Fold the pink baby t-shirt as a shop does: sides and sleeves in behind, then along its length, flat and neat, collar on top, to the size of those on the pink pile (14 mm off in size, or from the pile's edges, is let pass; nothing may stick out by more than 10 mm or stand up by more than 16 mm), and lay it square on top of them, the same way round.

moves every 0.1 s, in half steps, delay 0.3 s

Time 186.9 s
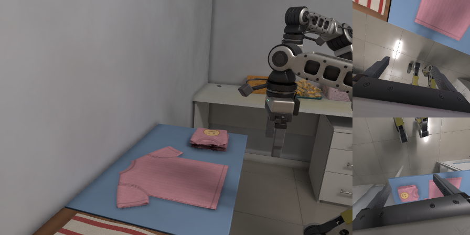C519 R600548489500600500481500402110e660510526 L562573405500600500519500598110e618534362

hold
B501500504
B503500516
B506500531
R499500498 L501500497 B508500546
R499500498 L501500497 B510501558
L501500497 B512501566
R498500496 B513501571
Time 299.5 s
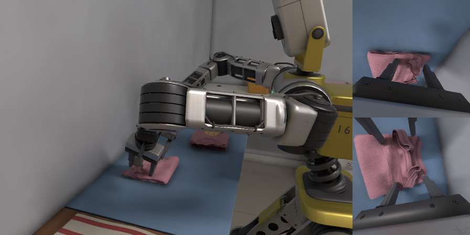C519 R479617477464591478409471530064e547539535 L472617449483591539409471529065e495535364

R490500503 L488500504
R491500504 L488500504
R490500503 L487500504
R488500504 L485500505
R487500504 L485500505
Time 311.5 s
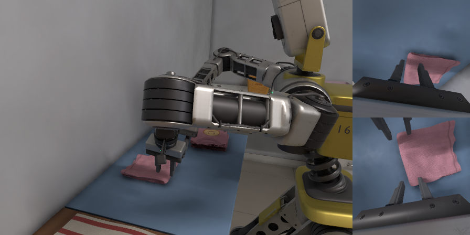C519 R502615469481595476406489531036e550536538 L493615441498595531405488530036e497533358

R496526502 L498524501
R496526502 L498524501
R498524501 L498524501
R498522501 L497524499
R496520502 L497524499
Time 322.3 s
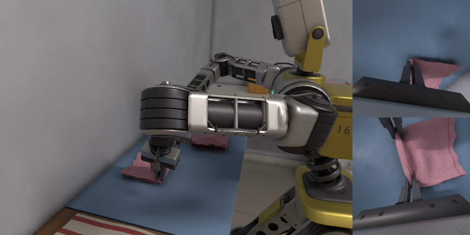C519 R496620471481595476406488531007e548539536 L488620442498595531406488531007e496537360

R496476502499500498500 L495476503
R494474501 L494474501499500498500
R494472501 L494472501
R495472503 L494470501
R495472503499500498500 L495470503499500498500
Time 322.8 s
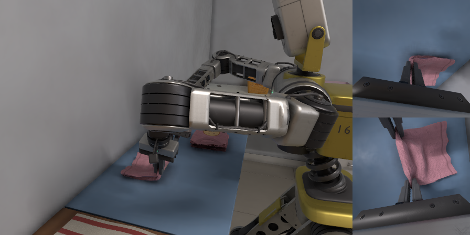C519 R495614471481595476406489531007e549537537 L487614443498595531406488531007e496534360

R494470501 L495468503
R492468502499500498500 L495466503501500497500
R493466504498500496500 L492466502501500497500
R493466504 L490464503
R492466502499500498500 L490464503498500496500
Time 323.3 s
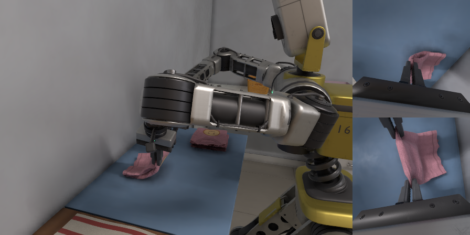C519 R494606472482595475405490531007e550534537 L486606443500595530405490531007e497531359

R490464503498500496500 L491464504e503482505
R490464503 L491462504500500496500e504480507
R492464502498500496500 L490462503499500494500e503486505
R494462501498498496500 L490462503
R495462503497500495500 L495464503498500496500
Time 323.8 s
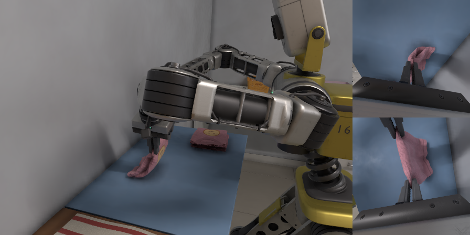C519 R491597473485595474405493531007e550531537 L483596444503595530405493531007e498527359

R499462503497500495500e502480495 L497462504497500495500
R503462501497502495500 L499460503499502494500
R507460501499504494500 L502458504500504496500
R513458503497506495500 L505458506499506494500
R518458505497508495500 L509458509499510494500
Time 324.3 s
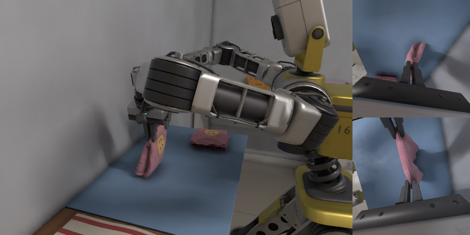C519 R490587473489595472405498531007e551527536 L482586445507595529405498531007e498524361

R522460505497512495500 L512460510499512494500
R523466506497514495500 L512464510497512495500
R526472507497514495500 L512472512496514493500
R526478507497514495500 L513480513497514495500
R528484506497514495500 L513488513499514494500
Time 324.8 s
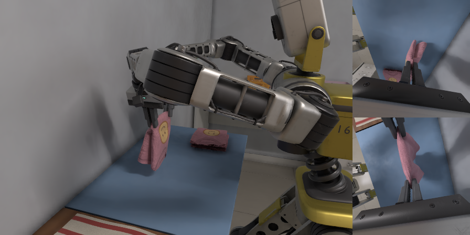C519 R495576474491595470408503538007e555522538 L484575447515595527408503538007e499522364

R529490506497514495500 L515490513499514494500
R531492509497516495500 L517492516497516495500
R532494511497518495500 L519492520497518495500
R535494512496518496500 L520494522497518495500
R537494511496518496500 L521496521497518495500
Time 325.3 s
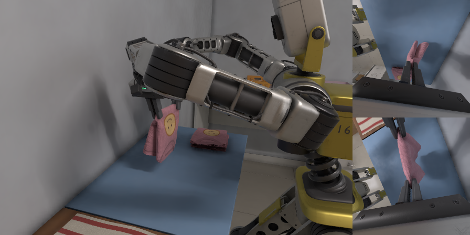C519 R502571476491595469414508550007e561520542 L487570450523595523414509550007e498521370

R538494510496520496500 L522496522496518497500
R539494512497520495500 L523496524496520497500
R539496512497520495500e540494518 L524496526498520496500e502494539
R539496512496520497500 L527496527498520496500
R539496512496520497500 L526496525496520497500
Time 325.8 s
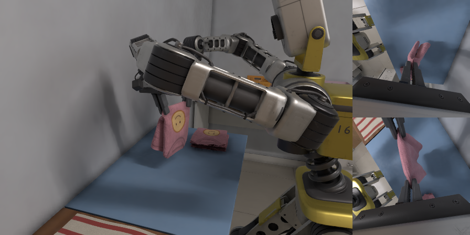C519 R512570478489594467424514564007e570520547 L493569456530594516424513563007e497521379

R539498512498520496500 L524498526496520497500
R537498513498520496500 L525498528498520496500
R537498511496518497500 L526498525498520496500
R537498511496518497500 L526498525496518497500
R534498510497518499500 L523500524497516499500
